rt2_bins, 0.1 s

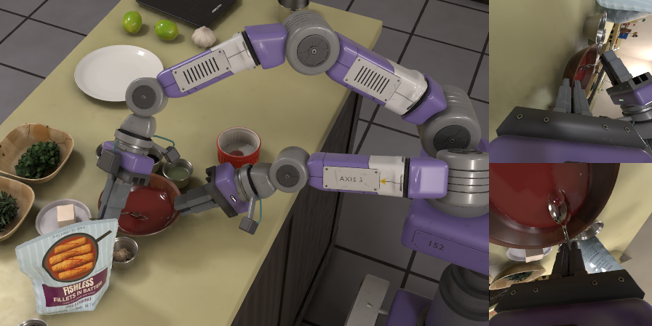R 439 -680 67, 66 -4 -75, 35 90 26, 7. L 341 -580 37, 34 -81 -48, 18 -45 88, 8. Camera 1164 -139 1129, -64 -25 -72, -40 92 3

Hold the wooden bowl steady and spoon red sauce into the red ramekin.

0 125 127 127 128 131 128 255 128 128 128 128 128 128 234
